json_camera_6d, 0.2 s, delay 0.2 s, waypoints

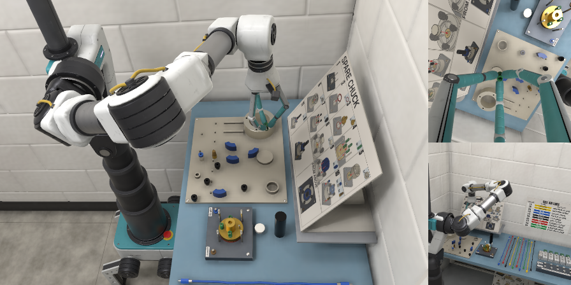R 143 -51 1095, 16 65 74, -97 -4 25, 8, tips 0 -10 199, 9 5 199, -9 5 200. Base. Camera 1073, -9 -64 -76
{"arm": {"position": [0.143, -0.051, 1.095], "rotation": [-0.196, 0.756, -0.625, -0.967, -0.044, 0.250], "gripper": 0.008, "thumb": [0.000, -0.010, 0.199], "index": [0.009, 0.005, 0.199], "middle": [-0.009, 0.005, 0.200]}, "base": [0.000, 0.000, 0.000]}

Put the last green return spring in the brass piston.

{"arm": {"position": [0.095, 0.035, 1.036], "rotation": [-0.186, 0.752, -0.632, -0.970, -0.039, 0.239], "gripper": 0.000, "thumb": [0.000, -0.005, 0.197], "index": [0.002, 0.001, 0.196], "middle": [-0.001, 0.001, 0.197]}, "base": [0.000, 0.000, 0.000]}
